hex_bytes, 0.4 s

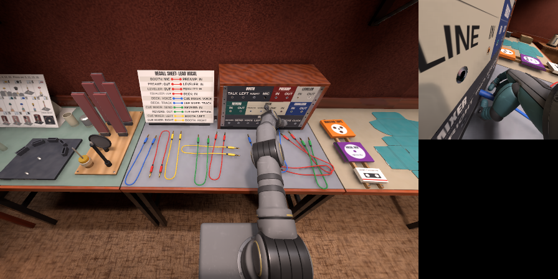R 391 663 689, 2 85 53, 100 0 -4, 13, tips 14 21 90, 14 58 91, 6 36 60. Base. Head 0 49. Camera 710, 0 75 66, 100 0 0

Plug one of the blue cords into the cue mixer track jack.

8018037D2800800800D618008008008008008007FF80B825800800800800800
